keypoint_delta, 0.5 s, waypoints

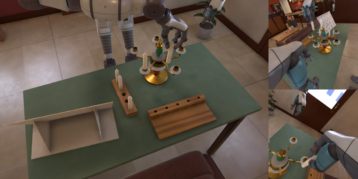R 172 601 734, -2 100 -1, 97 3 24, 10, tips 21 40 153, 34 67 154, 9 73 154. L 415 678 1071, -32 94 12, 35 0 94, 40, tips 22 -16 146, 22 -99 147, 8 -54 93. Base. Camera 941, 0 79 62, 100 0 0

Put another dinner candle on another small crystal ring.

R576502594518501506499499501t501515496i498493498m499491496 L501501500500500506496500497t500499501i500500501m500500500 B500500500
